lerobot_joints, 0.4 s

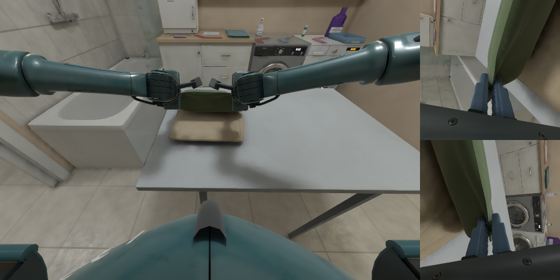R joints 115 27 -120 105 -139 61 11, 609 -92 944, 87 2 -50, 50 -1 87, 8. L joints 110 33 -113 106 -141 64 4, 613 120 947, 87 1 -50, -50 -1 -87, 7. Torso joints 266. Base. Head 0 45. Camera 111 0 1196, 71 0 -71, 0 -100 0
{"right_j1.pos": 115.3, "right_j2.pos": 26.7, "right_j3.pos": -119.7, "right_j4.pos": 105.5, "right_j5.pos": -138.6, "right_j6.pos": 60.7, "right_j7.pos": 10.8, "right_grip.pos": 7, "left_j1.pos": 110.2, "left_j2.pos": 32.6, "left_j3.pos": -113.2, "left_j4.pos": 106.2, "left_j5.pos": -140.7, "left_j6.pos": 64.2, "left_j7.pos": 4.4, "left_grip.pos": 7, "t1.pos": 265.7, "forward.pos": 0.0, "left.pos": 0.0, "turn_left.pos": 0.0, "pan.pos": -0.1, "tilt.pos": 44.9}

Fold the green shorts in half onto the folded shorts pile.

{"right_j1.pos": 116.4, "right_j2.pos": 25.8, "right_j3.pos": -118.5, "right_j4.pos": 100.3, "right_j5.pos": -133.6, "right_j6.pos": 58.0, "right_j7.pos": 5.5, "right_grip.pos": 6, "left_j1.pos": 111.3, "left_j2.pos": 31.4, "left_j3.pos": -111.9, "left_j4.pos": 100.9, "left_j5.pos": -136.2, "left_j6.pos": 61.8, "left_j7.pos": -0.5, "left_grip.pos": 4, "t1.pos": 265.7, "forward.pos": 0.0, "left.pos": 0.0, "turn_left.pos": 0.0, "pan.pos": 0.0, "tilt.pos": 44.9}
